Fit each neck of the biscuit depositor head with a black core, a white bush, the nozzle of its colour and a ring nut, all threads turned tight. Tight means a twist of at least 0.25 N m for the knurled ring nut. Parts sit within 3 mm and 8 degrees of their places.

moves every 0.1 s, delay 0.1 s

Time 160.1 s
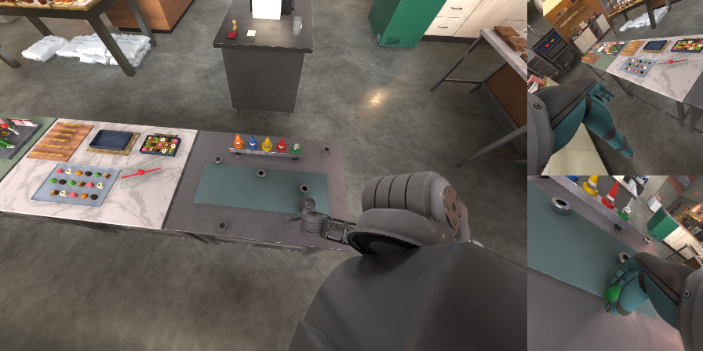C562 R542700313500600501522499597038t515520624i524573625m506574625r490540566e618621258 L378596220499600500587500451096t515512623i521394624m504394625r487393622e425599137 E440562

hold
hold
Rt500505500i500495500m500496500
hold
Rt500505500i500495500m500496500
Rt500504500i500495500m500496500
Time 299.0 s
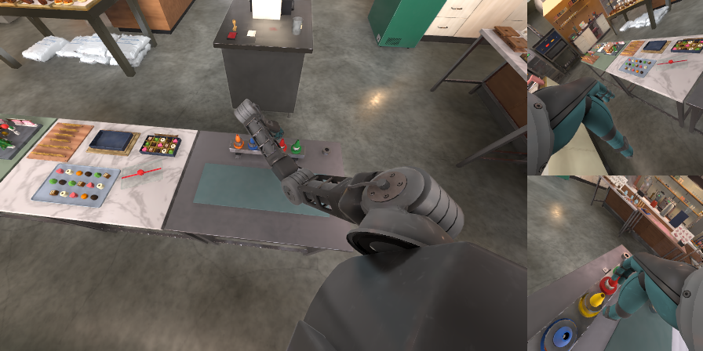C562 R508668396500600502596500527057t515511624i524583625m506583625r490540566e532637311 L378596220499600500587500451096t515512623i521394624m504394625r487393622e425599137 E440562

R526503466500467500500e559524460
R528511465500467500500e563518457
R530517462500468500500e572508459
R530519461500470500500e581496463
R531520461500472500500e578486462
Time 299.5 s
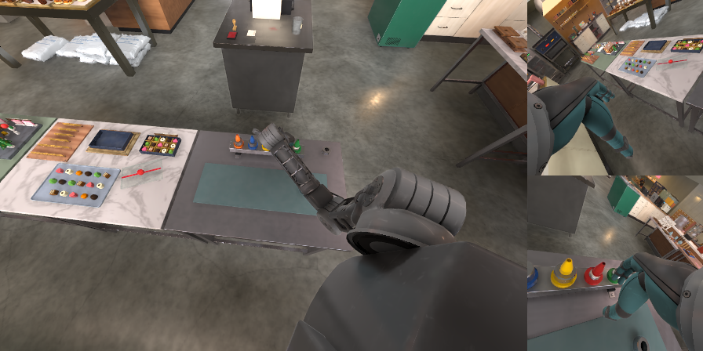C562 R521671377500600502563499578057t515511624i524583625m506583625r490540566e565648290 L378596220500600500587500451096t515512623i521394624m504394625r487393622e425599137 E440562

R531521461499474500500e574477464
R530523461499477500500e570468469
R530524462500480500500e561464468
R530525462500483500500e548464465
R528525462499485500500e538465466
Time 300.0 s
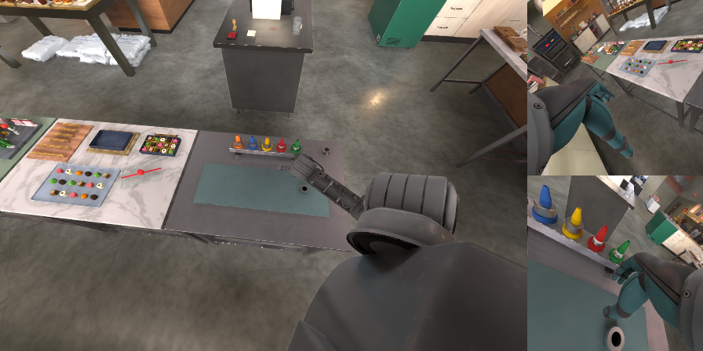C562 R537683356500600502520498598057t515511624i524583625m506583625r490540566e604635272 L378596220500600500587500451096t515512623i521394624m504394625r487393622e425599137 E440562

R523524469500489500500e529469477
R518522478500493500500e521476489
R511519488e513485501
R505517494500499500500e505494505
R501513498
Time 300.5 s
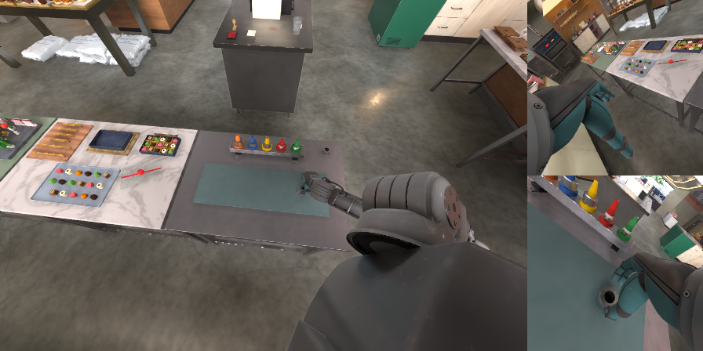C562 R548695341500600501502499600057t515511624i524583625m506583625r490540566e619621263 L378596220500600500587500451096t515512623i521394624m504394625r487393622e425599137 E440562

R500509499
R500504500
hold
R500500501
hold
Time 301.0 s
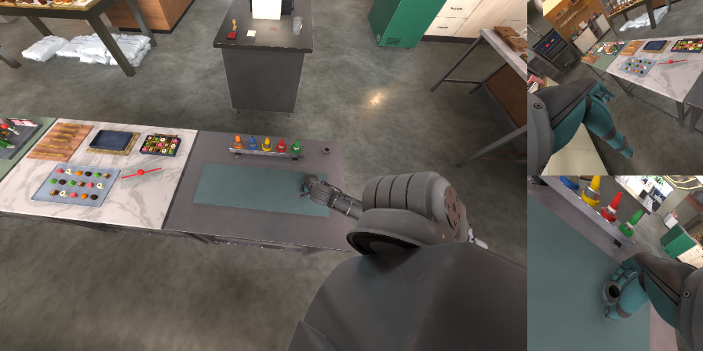C562 R549700341500600502502498600057t515511624i524583625m506583625r490540566e618621263 L378596220499600500587500451096t515512623i521394624m504394625r488393622e425599137 E440562

Rt500505500i500495500m500496500
Rm500495500
Ri500495500
Rt500504500i500495500m500495500
Rt500504500i500495500m500495500
Rt500504500i500495500
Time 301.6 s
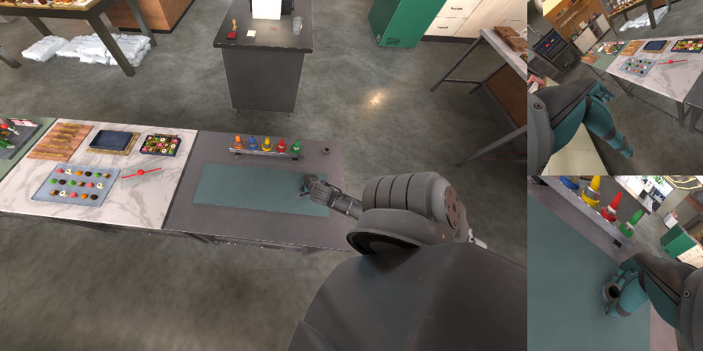C562 R549700341500600502502498600047t515516624i524577625m506578625r490540566e618621263 L378596220499600500587500451096t515512623i521394624m504394625r487393622e425599137 E440562

Rt500499500i500495500m500496500
Ri500499500m500496500
Rm500495500
Rm500498500
Rt501509499i499495499m500498499r500500499
Rt501517497i499491498m500494498r500500497
Rt502524495i499488497m500491496
